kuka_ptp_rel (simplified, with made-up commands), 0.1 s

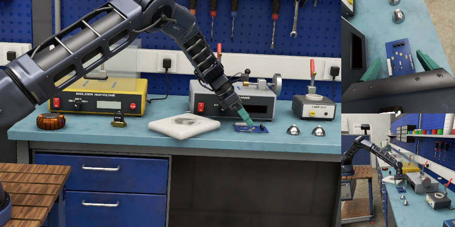R joints -29 54 32 75 100 -51 96, 887 556 41, 66 -1 -75, -1 -100 0, 96. Camera 588 -1083 483, 1 97 -26, 100 0 5

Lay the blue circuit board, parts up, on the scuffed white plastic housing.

PTP_REL {A1 -0.04, A2 0.47, A3 -0.13, A4 -0.37, A5 -0.20, A6 0.17, A7 0.04}
